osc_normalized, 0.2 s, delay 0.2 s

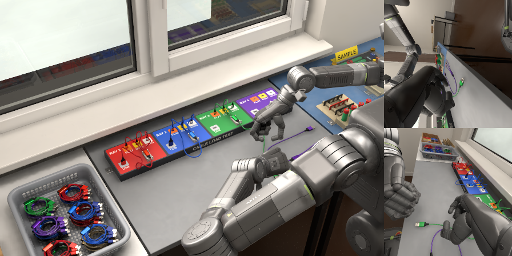R 402 89 77, -37 16 -92, 52 86 -6, 10, tips 18 29 106, 18 65 108, 6 43 74, -10 40 66, -22 39 59. L 320 142 62, 62 -28 -73, 29 95 -11, 5, tips 18 -32 107, 18 -62 108, 6 -44 74, -10 -40 66, -21 -39 60. Base. Camera -456 890 1160, 64 -39 -67, -52 -86 0

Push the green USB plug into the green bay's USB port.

[-0.144, 0.009, -0.122, 0.056, 0.052, 0.157, 0.79, 0.000, 0.000, 0.000, 0.000, 0.000, 0.000, 0.000, 0.000, 0.000, 0.000, 0.000, 0.000, 0.000, 0.000, 0.000, -0.007, -0.049, -0.042, 0.000, 0.000, 0.000, 0.89, 0.000, 0.000, 0.000, 0.000, 0.000, 0.000, 0.000, 0.000, 0.000, 0.000, 0.000, 0.000, 0.000, 0.000, 0.000, 0.000, 0.000, 0.000]
